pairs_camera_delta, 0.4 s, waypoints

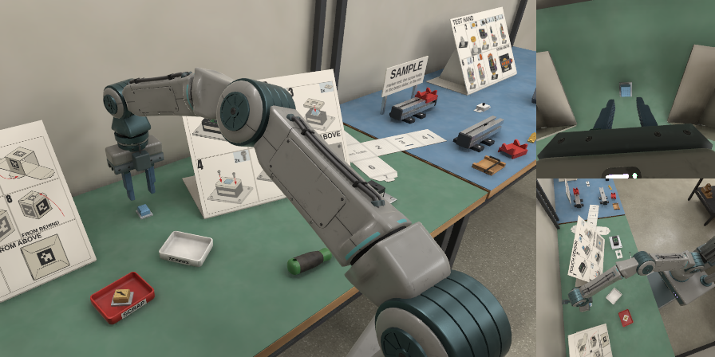R -292 28 989, -2 85 53, 80 -31 52, 38. Base. Camera 636, 2 -84 -54

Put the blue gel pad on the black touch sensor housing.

position x=-5 y=+40 z=+32 rotation rx=+0.4 ry=+3.0 rz=+2.0 | base forward=+0 left=+0 turn_left=+0.0
